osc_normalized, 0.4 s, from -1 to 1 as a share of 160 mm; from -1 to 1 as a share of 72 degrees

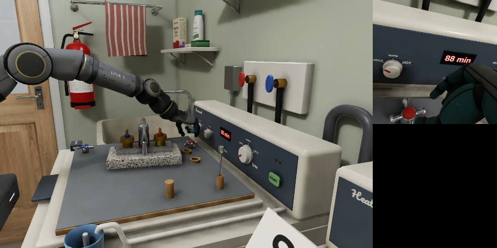R 699 198 77, 26 43 -87, 86 -52 0, 20, tips 13 17 104, 13 62 106, 5 37 63. Base. Camera 414 -615 335, 31 92 -25, 95 -32 0

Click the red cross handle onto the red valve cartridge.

[0.018, 0.037, -0.072, -0.001, 0.000, -0.017, 0.49, 0.000, 0.000, 0.000, 0.000, 0.000, 0.000, 0.000, 0.000, 0.000, 0.000, 0.000, 0.000]
